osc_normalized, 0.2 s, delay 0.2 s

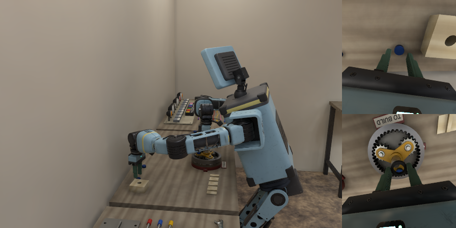R 288 -37 139, 0 0 -100, -14 99 0, 37. L 606 270 37, 0 0 -100, 11 99 0, 38. Base. Camera -66 1849 831, 28 -92 -26, -96 -29 -1

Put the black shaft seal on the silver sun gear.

[0.003, -0.002, -0.004, 0.000, 0.000, 0.000, 0.99, 0.000, 0.000, 0.000, 0.000, 0.000, 0.000, 0.31, 0.000, 0.000, 0.000]
